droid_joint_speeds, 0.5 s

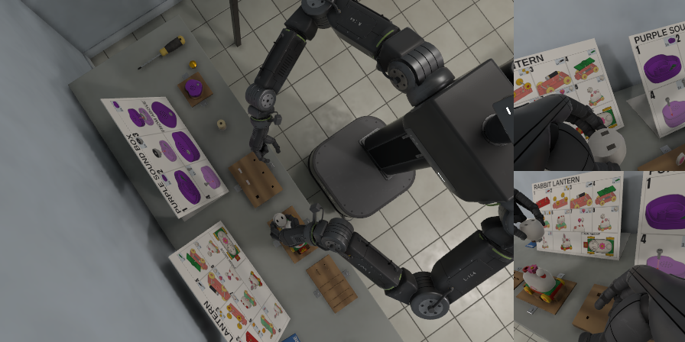R joints 6 71 -27 106 107 -40 15, 430 -257 926, -23 72 -65, 97 13 -21, 18, tips 13 18 104, 13 61 105, 6 36 62, -8 33 55, -18 33 50. L joints 56 21 -71 102 30 -65 86, 529 -76 980, 0 -50 -87, -100 1 -1, 31, tips 13 -17 104, 19 -60 105, 5 -60 105, -8 -36 47, -18 -35 43. Torso joints 782. Base. Camera 559 -168 2058, -5 -7 -100, -82 57 1

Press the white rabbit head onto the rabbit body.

[0.00, 0.00, 0.00, -0.01, 0.00, 0.00, -0.01, 0.78, 0.000, 0.000, 0.000, 0.000, 0.000, 0.000, 0.000, 0.000, 0.000, 0.000, 0.000, 0.000, 0.000, 0.000, 0.000, -0.34, 0.42, 0.05, 0.06, -0.05, 0.42, -0.21, 0.80, 0.000, 0.000, 0.000, 0.000, 0.000, 0.000, 0.000, 0.000, 0.000, 0.000, 0.000, 0.000, 0.000, 0.000, 0.000, 0.000, 0.000, 0.000, 0.000]
